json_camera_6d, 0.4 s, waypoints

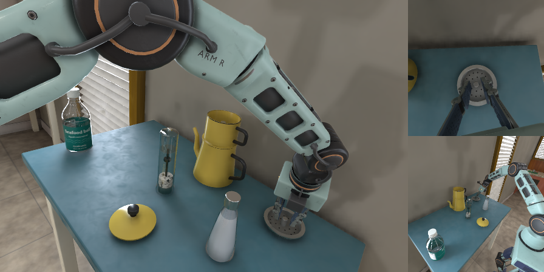R 216 209 604, 5 68 73, 88 32 -36, 29. Base. Camera 468, 14 -88 -45
{"arm": {"position": [0.216, 0.209, 0.604], "rotation": [0.474, -0.665, 0.578, 0.879, 0.317, -0.356], "gripper": 0.029}, "base": [0.000, 0.000, 0.000]}

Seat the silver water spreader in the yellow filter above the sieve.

{"arm": {"position": [0.215, 0.214, 0.607], "rotation": [0.474, -0.664, 0.578, 0.879, 0.319, -0.355], "gripper": 0.029}, "base": [0.000, 0.000, 0.000]}
